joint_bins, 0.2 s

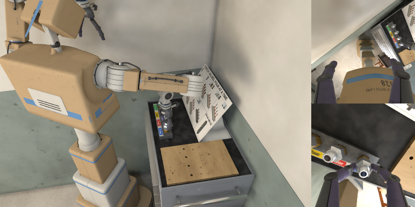R joints 67 65 -98 120 -68 -23 -93, 252 -374 66, 0 0 -100, -59 -81 0, 30, tips 0 -22 146, 0 24 146. L joints 166 -5 -126 86 -46 79 -82, 296 60 535, 0 0 -100, 0 -100 0, 126, tips 0 75 146, 0 -74 147. Torso joints 754. Base. Camera -552 -729 941, 69 36 -63, 42 -91 -6

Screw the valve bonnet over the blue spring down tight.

122 129 135 128 125 127 216 30 128 128 128 128 128 128 128 128 128 128 128 128 128 255 128 128 128 128 128 128 128 128 128 128
